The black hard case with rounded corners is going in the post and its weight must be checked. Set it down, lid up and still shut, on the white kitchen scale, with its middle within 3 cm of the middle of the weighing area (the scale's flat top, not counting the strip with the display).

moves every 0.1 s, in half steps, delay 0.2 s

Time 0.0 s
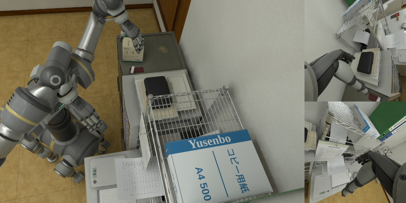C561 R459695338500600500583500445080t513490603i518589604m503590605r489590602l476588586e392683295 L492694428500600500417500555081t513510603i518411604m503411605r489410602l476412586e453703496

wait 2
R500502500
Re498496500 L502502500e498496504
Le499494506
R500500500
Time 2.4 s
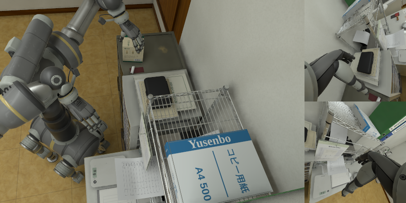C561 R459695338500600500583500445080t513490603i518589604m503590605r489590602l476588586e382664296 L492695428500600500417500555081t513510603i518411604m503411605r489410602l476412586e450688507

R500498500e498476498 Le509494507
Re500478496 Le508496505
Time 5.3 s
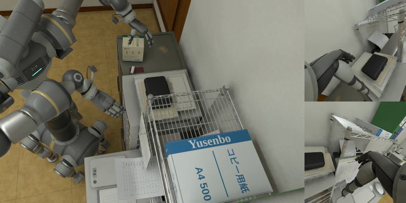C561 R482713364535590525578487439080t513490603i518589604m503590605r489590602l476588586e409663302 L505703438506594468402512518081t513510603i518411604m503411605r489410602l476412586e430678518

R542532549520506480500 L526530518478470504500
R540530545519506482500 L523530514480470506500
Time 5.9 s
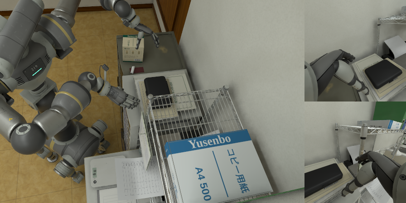C561 R497723381554574540571485431080t513490603i518589604m503590605r489590602l476588586e424679311 L514712443516585449402506481081t513510603i518411604m503411605r489410602l476412586e429678518

R531516531515506491500 L516532503481470512500
R529514530515506493500 L516532501483468514500
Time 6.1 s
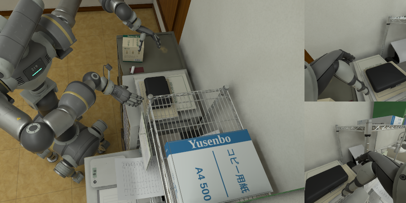C561 R501725385559569543569486429080t513490603i518589604m503590605r489590602l476588586e428683314 L516716444519581445405501469081t513510603i518411604m503411605r489410602l476412586e431679518

R528512526516506495500 L516532499485468513500
R526510522514506497500 L514530495485470515500
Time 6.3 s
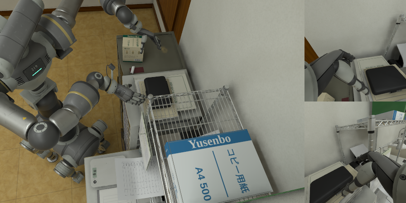C561 R504726389562564546567488426080t513490603i518589604m503590605r489590602l476588586e430687317 L518719444522578442409494458081t513510603i518411604m503411605r489410602l476412586e434681518

R524510518514506501500e512534517 L513530493483470515500
R523508516514506503500e509538513 L513530491485470517500
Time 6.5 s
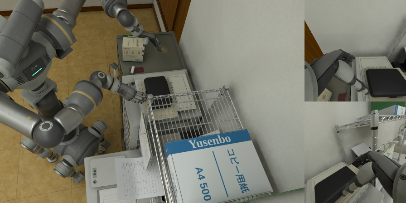C561 R508728392564560548565492424080t513490603i518589604m503590605r489590602l476588586e432690320 L520723444525576440416487448081t513510603i518411604m503411605r489410602l476412586e437682517

R523506512512504505500e507532511 L511528489486472519500
R523506508513504507500 L511526487486472519500
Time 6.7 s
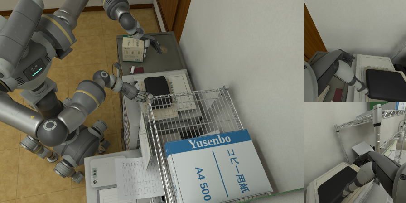C561 R510729394565558550563496422080t513490603i518589604m503590605r489590602l476588586e433695321 L522726443527574438423478440081t513510603i518411604m503411605r489410602l476412586e441684516

R521506506513506509500 L509526485488472521500
R520504504511506511500 L509522483488474523500
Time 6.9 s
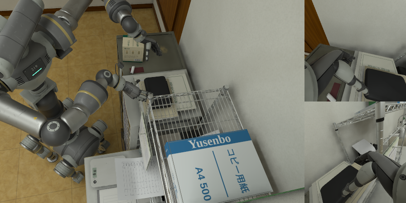C561 R513729395564557551562501421080t513490603i518589604m503590605r489590602l476588586e434697323 L523729442528573437432469433081t513510603i518411604m503411605r489410602l476412586e446686514

R520504500509504513500 L510520481488474523500
R520504496510504517500 L510518481488474523500
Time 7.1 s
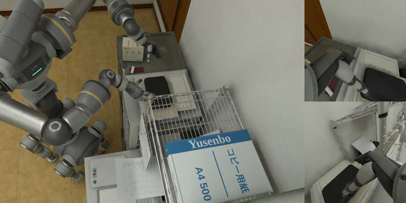C561 R515730396563557553560507420080t513490603i518589604m503590605r489590602l476588586e434698324 L524732440529572437443460428081t513510603i518411604m503411605r489410602l476412586e450689512

R522504494510504519500 L508516481490476525500
R522506494510504521500 L508512479490476527500
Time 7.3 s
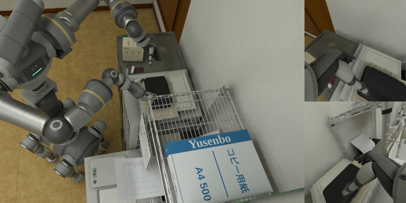C561 R517730396561559554558514420080t513490603i518589604m503590605r489590602l476588586e435698325 L525734438529572436454452425081t513510603i518411604m503411605r489410602l476412586e455691510

R521508492508504523500 L510510479488476527500
R523508488508502525500 L512508479488478527500
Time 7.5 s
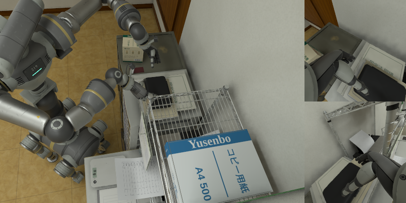C561 R520731395557561555555521419080t513490603i518589604m503590605r489590602l476588586e435698327 L526735436528572436466445423081t513510603i518411604m503411605r489410602l476412586e459694507

R525510488508502527500 L512504477490478527500
R527512486506502528500e511492529 L510502477490478527500
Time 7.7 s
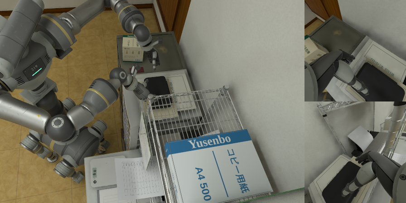C561 R522732394552564556552529419080t513490603i518589604m503590605r489590602l476588586e436697329 L527737433526572435480439424081t513510603i518411604m503411605r489410602l476412586e463696504

R527514486507502530500e511492535 L510498479490480527500
R525512488506502528500 L511496483490482525500
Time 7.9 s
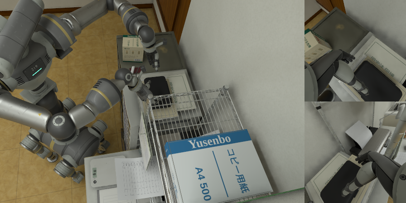C561 R525734393545568558548537420080t513490603i518589604m503590605r489590602l476588586e437697332 L528737430524572435493434425081t513510603i518411604m503411605r489410602l476412586e467699501

R521512490506502524500 L511496485492484523500
R515510491504502518500 L507496487495490516500
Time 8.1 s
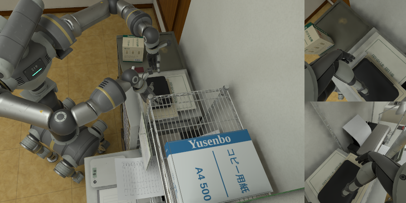C561 R527735391538571560542544421080t513490603i518589604m503590605r489590602l476588586e438697336 L529737428521572434505432427081t513510603i518411604m503411605r489410602l476412586e471701498

R511508493503500512500 L503496492497494510500
R506504497501500506500 L502498496
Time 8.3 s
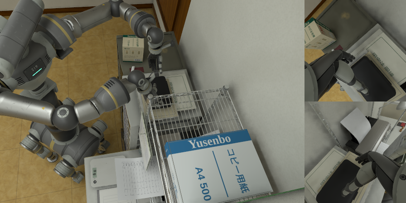C561 R529736390532573561538549422080t513490603i518589604m503590605r489590602l476588586e439697340 L530736427519572433515430430081t513510603i518411604m503411605r489410602l476412586e473702495

hold
hold
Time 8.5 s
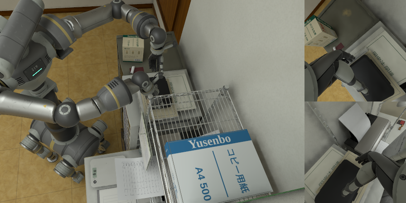C561 R530737389529573562536551422080t513490603i518589604m503590605r489590602l476588586e440697342 L531736426518572433519430431081t513510603i518411604m503411605r489410602l476412586e474702494

R500500498
hold
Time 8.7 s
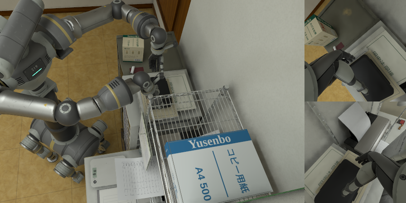C561 R530737390529573561536551422080t513490603i518589604m503590605r489590602l476588586e440697342 L531736426518572433519430431081t513510603i518411604m503411605r489410602l476412586e474702494

R504504498 L502506504
R506512499 L505514506500498500500
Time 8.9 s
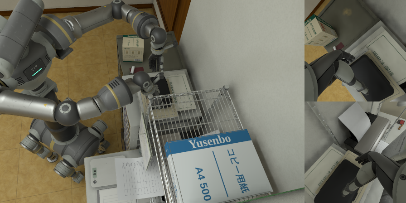C561 R530737389529573561536551422080t513490603i518589604m503590605r489590602l476588586e440697342 L531736426518572433518430431081t513510603i518411604m503411605r489410602l476412586e474702494

R506528499 L506528505
R504540500 L506540503
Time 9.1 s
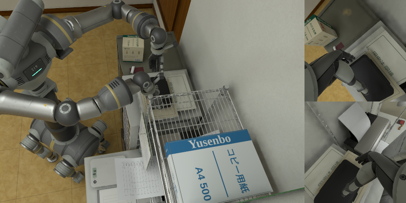C561 R531738389529573561536551422080t513490603i518589604m503590605r489590602l476588586e440698343 L531737426519572433519430431081t513510603i518411604m503411605r489410602l476412586e473703495

R502544502 L502544500
R500542504 L500542498
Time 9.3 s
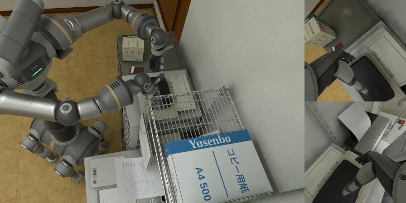C561 R531740389529573561536551422080t513490603i518589604m503590605r489590602l476588586e440699343 L531739427519572433519430431081t513510603i518411604m503411605r489410602l476412586e473703495

R499526510 L503524490
R497508516 L505508484
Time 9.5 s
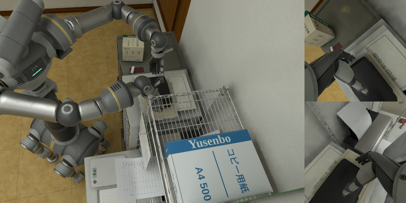C561 R532746389529573561536551422080t513490603i518589604m503590605r489590602l476588586e440703344 L532745427519572433519430431081t513510603i518411604m503411605r489410602l476412586e473704495

R498500518 L502500482
R497498516 L503498484
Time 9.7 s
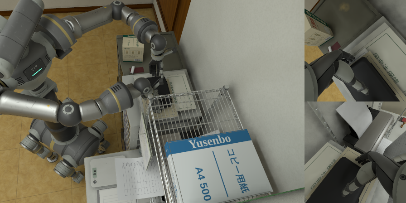C561 R531749390529573561536551422080t513490603i518589604m503590605r489590602l476588586e440703344 L532747426519572433519430431081t513510603i518411604m503411605r489410602l476412586e473705494

R499492510 L501492490
R499486508 L499486494
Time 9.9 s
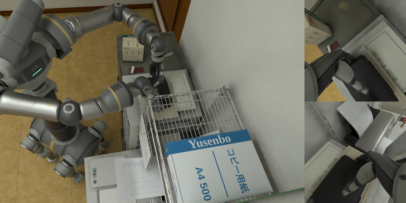C561 R531749393529574561536551422080t513490603i518589604m503591605r489590602l476588586e440703346 L532747424519572433519430431081t513510603i518410604m503409605r489410602l476412586e475706493

R499476506m500496501 L499476494m500503501
R499470506502498500500i500498501r500498501 L500470496i500502501m500504501r500502501
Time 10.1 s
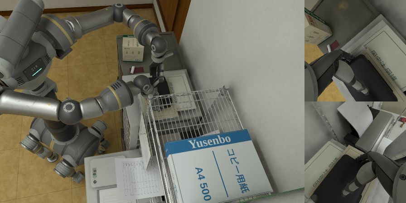C561 R531748393529574561535551421080t513490603i518591604m503593605r489592602l476588586e440702346 L533746423519572433519431430081t513510603i518409604m504408605r489408602l476412586e475706492

R499472506m500495501r500497501 L500472496i500503501m500505501r500503501
R499478506i500497501m500494501 L500478496
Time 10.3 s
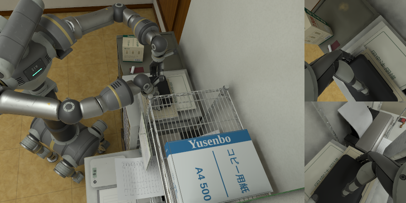C561 R531745393529574561536551421080t513490603i518591604m503593604r489592602l476588586e440701346 L533744423519572433519431430081t513510603i518409604m504407605r490408602l476412586e475705492

R499486506m500493501 L500486496m499506501r500504501
Ri500497501r501496501 Li499503501m499506501
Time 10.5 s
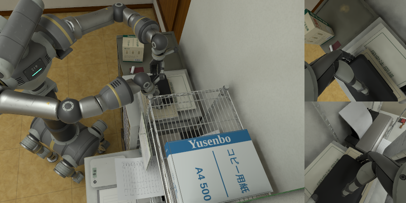C561 R531743393529574561536551422080t513490603i518591604m503593604r489592602l476588586e440700346 L533742423519572433519431430081t513510603i518409604m504407605r490408602l476412586e475705492

Ri500497501m501493502 Li499504501m499507501
Rm501493502 Lm500507502
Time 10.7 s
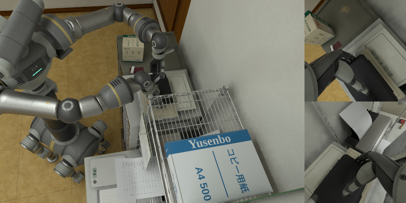C561 R531741393529574561536551422080t513490603i518590604m503592604r489591602l476588586e440699346 L532740423519572434519431430081t513510603i518410604m503408605r490409602l476412586e476705492

Ri500496501m501492502r500496501 Lr500504501
R497498508 L499496494
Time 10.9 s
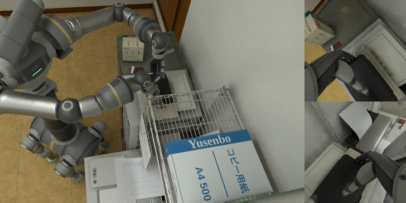C561 R531741393529574561536551421080t513490603i518590604m503592605r490591602l476588586e440699346 L532740423519572434519431430081t513510603i517410604m503409604r489409602l476412586e476705492

R488488505502502500500 L493488491496502500500i500503501m500507501
R478476504502504500500m500492501 L487476487496506500500e500486504
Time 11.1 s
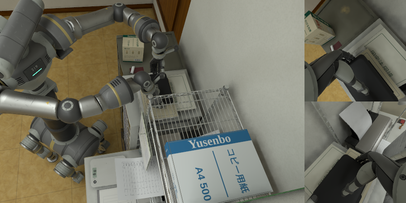C561 R531741393529574561536550421080t513489603i518589604m504591605r490590602l476588586e440699345 L532740423519572434519431430081t513511603i517411604m503409605r489410602l476412586e476705492

R464464501502508500500 L477462484498510498500e500486500
R450452498502512500500m500491501 L466452481498514498500e500490502
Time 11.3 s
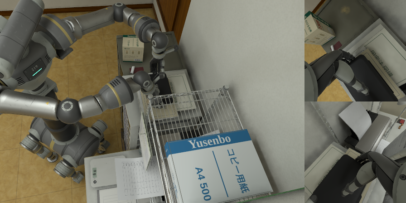C561 R530740392530574560534550421080t513490603i518589604m504591605r489590602l476588586e440697342 L532739423518572433519431430081t513510603i518411604m504409605r489410602l476412586e476703492

R429442496502518500500 L452444478498520500500i500504501m499507502
R413438495504524500500 L442438475498526500500m499508502
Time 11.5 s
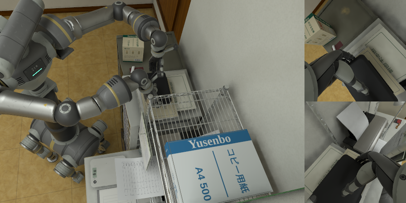C561 R526736391533574559531550419080t513490603i518589604m503591605r489590602l476588586e439694337 L529734422515572433515431429081t513510603i518411604m504409605r490410602l476412586e475702492

R401444494504526500500i500496501e473440442 L433446472496530500500i500505501
R393458493502528502500i500495501e472442450 L429458466496532500500i500507502
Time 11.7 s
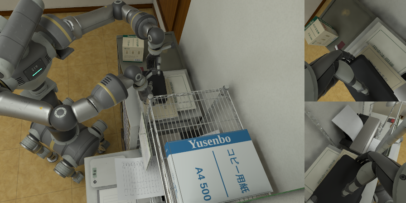C561 R518729390538574556524550417080t513490603i518589604m503590605r489590602l476588586e436690330 L523728420510572432509431428081t513510603i518411604m503409605r490410602l476412586e475701493

R391480489502530502500i499494502e474464456 L426478460498532500500i500508502
R392498483502532500500i499493502m500491502 L426498452498534500500i499509502
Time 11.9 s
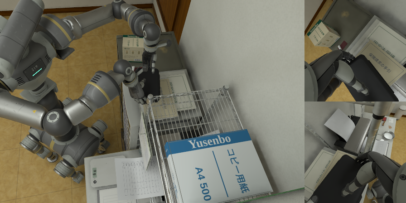C561 R507723388544573551515550415080t513489603i518589604m503591605r489590602l476588586e433683324 L516722417502572431501431428081t513511603i518411604m503410605r490410602l476412586e475700493

R397516471502530500500i499491503 L429516440496532502500i499510503r500503501
R404530462504528500500i500490503m500490502 L432530430496530502500i499511503
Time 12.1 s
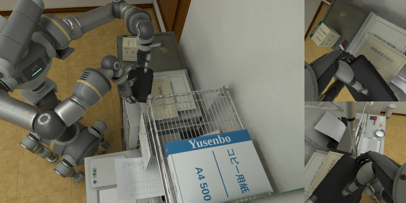C561 R495722385550574545504550414080t513489603i518589604m503591605r489590602l476588586e430681319 L508721414494573432492431428081t513511603i518412604m503410605r490410602l476412586e476700492

R416542453504526500500i500489503 L435542419496528502500i499512503m499508501
R425550446502522500500r501497501 L440550413496526502500
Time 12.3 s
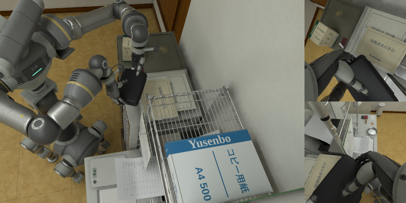C561 R484724381555574539494550414080t513489603i517588604m503591605r489590602l476588586e427681314 L500723408486572433484431429081t513511603i518413605m503410606r490410602l476412586e478702489

R433554442502520500500i500489502 L446556410496524502500
R441558439504518500500i500488502m501490501 L450558408496520502500r500502501
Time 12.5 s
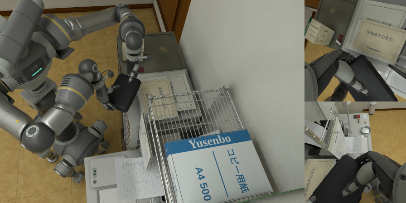C561 R475729374559574533486550415080t513489603i518588605m503590605r489590602l476588586e423683308 L493728400479573435477431431081t513511603i518413605m503410605r490411602l476412586e482705483

R448562438504516500500 L452562408496518502500
R454566438502514500500i499488503 L456566409496516500500
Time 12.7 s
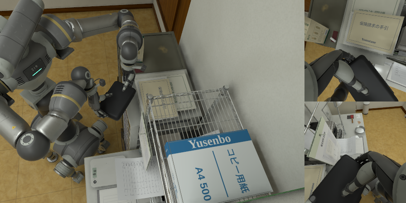C561 R468735367561574529479550416080t513489603i518587605m503590605r490589602l476588586e419687301 L488734391473573437471431433081t513511603i517413605m503411605r489411602l476412586e486709475

R459572441502510498500r500498501 L459572415496514502500
R463578445504508498500 L461578421496510502500r500501500e510544431
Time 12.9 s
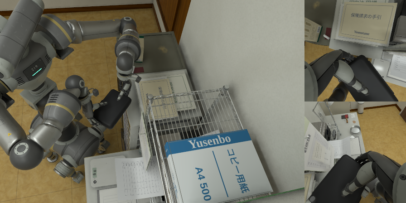C561 R462742359563574525473550418080t513489603i518587604m503589605r490589602l476588586e414691296 L484741382469573438467431435081t513511603i517413605m503411605r489411603l476412586e488714467

R472586450504506498500r500499500 L464588429496506502500m500507500e503546440
R478594458 L469594438496504502500i500511502e496550448
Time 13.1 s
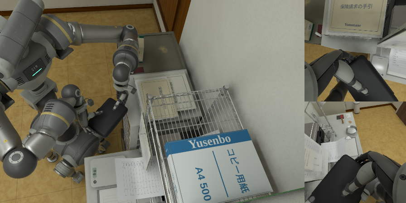C561 R457751352564574522470550419080t513489603i518587605m503589605r490589603l476588586e408696291 L480749373466573440464431437081t513511603i517413605m503411605r489411603l476412586e490718459

R487600465 L474602450e489556461
R496602472502496498500 L478606460496498502500m500506501e485554469
